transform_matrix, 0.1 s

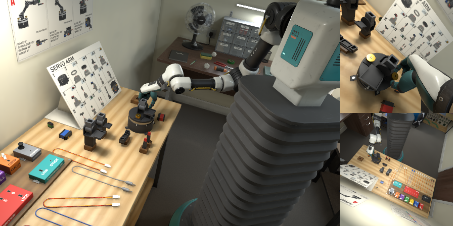R 407 -392 96, 0 -3 -100, 89 -46 2, 16, tips 14 25 124, 17 66 126, 7 45 65, -10 42 58, -22 41 53. Base. Camera 687 617 758, -32 -77 -55, -95 27 17
matrix: 0.459 0.889 -0.001 0.407 0.888 -0.458 -0.035 -0.392 -0.031 0.015 -0.999 0.096; gripper: 0.016; thumb: 0.014 0.025 0.124; index: 0.017 0.066 0.126; middle: 0.007 0.045 0.065; ring: -0.010 0.042 0.058; little: -0.022 0.041 0.053
base: 0.000 0.000 0.000

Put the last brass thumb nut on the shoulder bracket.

matrix: 0.459 0.889 0.001 0.408 0.888 -0.458 -0.035 -0.391 -0.031 0.016 -0.999 0.096; gripper: 0.010; thumb: 0.001 0.029 0.124; index: 0.030 0.061 0.126; middle: 0.007 0.045 0.067; ring: -0.010 0.042 0.059; little: -0.021 0.041 0.055
base: 0.000 0.000 -0.001
